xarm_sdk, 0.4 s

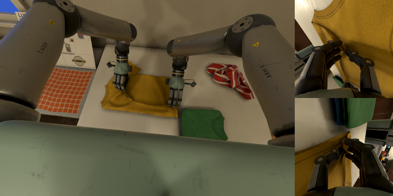R 401 -105 856, -75 2 -66, -66 3 75, 7, tips 0 -9 144, 23 10 146, 0 15 148, -23 10 146. L 475 180 856, -58 0 -81, 75 -37 -55, 10, tips 0 12 143, 23 -12 146, 0 -16 147, -23 -13 146. Base. Head 6 64. Camera 118 6 1494, 43 4 -90, 10 -100 0
right.set_servo_cartesian([401.0, -105.1, 855.8, 131.3, -0.6, -92.3])
right.set_gripper_position(45)
right.move_thumb(0.0, -9.3, 143.6)
right.move_index(23.0, 9.9, 146.1)
right.move_middle(0.0, 15.0, 148.0)
right.move_ring(-23.0, 9.7, 145.7)
left.set_servo_cartesian([474.5, 179.5, 856.2, -146.1, 12.2, 72.0])
left.set_gripper_position(66)
left.move_thumb(0.0, 11.8, 143.5)
left.move_index(23.0, -12.3, 145.7)
left.move_middle(0.0, -15.7, 147.1)
left.move_ring(-23.0, -12.7, 146.3)
base.move(0.0, 0.0, 0.0)
head.move(5.6, 64.3)

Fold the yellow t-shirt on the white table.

right.set_gripper_position(277)
right.move_thumb(0.0, -30.4, 144.5)
right.move_index(23.0, 27.9, 146.1)
right.move_middle(0.0, 29.0, 146.0)
right.move_ring(-23.0, 28.7, 146.7)
left.set_servo_cartesian([474.5, 179.5, 856.3, -146.1, 12.3, 72.0])
left.set_gripper_position(278)
left.move_thumb(0.0, 31.0, 145.1)
left.move_index(23.0, -28.3, 146.8)
left.move_middle(0.0, -29.1, 146.8)
left.move_ring(-23.0, -28.7, 146.3)
base.move(0.1, -0.2, 0.0)
